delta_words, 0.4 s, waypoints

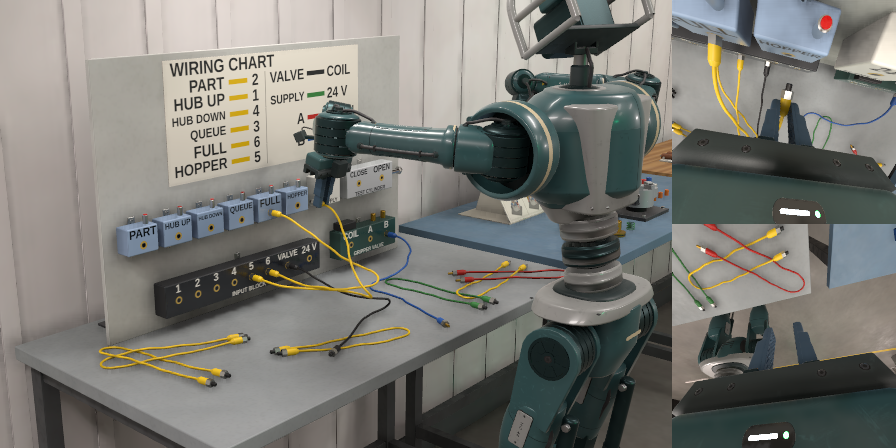R 485 447 2193, 19 96 -18, 68 0 74, 27. L -37 494 2048, -19 97 17, 68 0 74, 12. Base. Camera 723, 0 26 97, 100 1 0

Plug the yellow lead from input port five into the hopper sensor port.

R right 0 L left 17 down 13 away 13 tipaway 0 close 12 B500500500
